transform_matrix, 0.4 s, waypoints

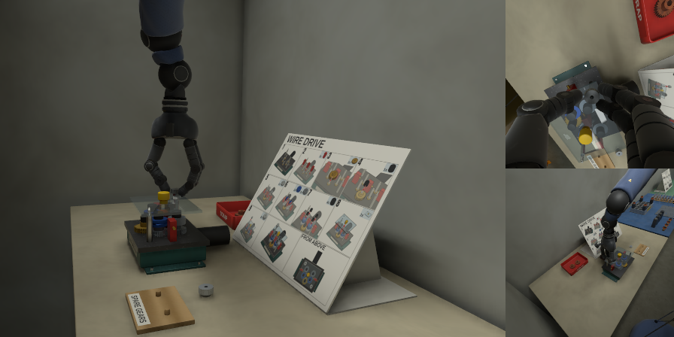R 613 -58 134, 0 -1 -100, 86 -51 0, 23, tips 0 -23 177, 15 22 178, -15 22 178. Camera 341 -1029 323, 44 89 -14, 90 -44 3
matrix: 0.509 0.860 -0.002 0.613 0.860 -0.509 -0.006 -0.058 -0.006 0.001 -1.000 0.134; gripper: 0.023; thumb: 0.000 -0.023 0.177; index: 0.015 0.022 0.178; middle: -0.015 0.022 0.178

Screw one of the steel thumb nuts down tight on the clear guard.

matrix: 0.124 0.992 0.000 0.613 0.992 -0.124 -0.005 -0.059 -0.005 0.001 -1.000 0.135; gripper: 0.013; thumb: 0.000 -0.018 0.177; index: 0.015 0.018 0.178; middle: -0.015 0.017 0.178
